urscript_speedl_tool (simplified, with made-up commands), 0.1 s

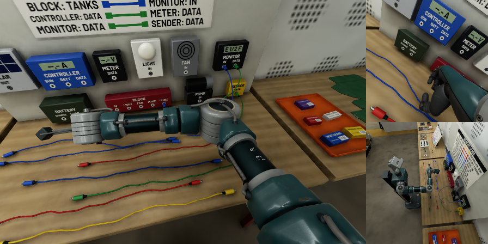R -308 446 381, -19 97 15, -30 -20 93, 14, tips 17 26 106, 17 67 107, 6 43 74, -10 40 66, -21 39 60. Base. Head -12 45. Camera 522, 0 71 71, 100 0 0

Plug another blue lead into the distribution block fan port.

speedl(in_tool([0.041, 0.007, 0.050, 0.01, 0.57, 1.06]), a=5)
rq_move(217)
set_thumb([0.000, 0.000, 0.000])
set_index([0.000, 0.000, 0.000])
set_middle([0.000, 0.000, 0.000])
set_ring([0.000, 0.000, 0.000])
set_little([0.000, 0.000, 0.000])
set_base([0.000, 0.000, 0.00])
set_head([0.00, 0.00])
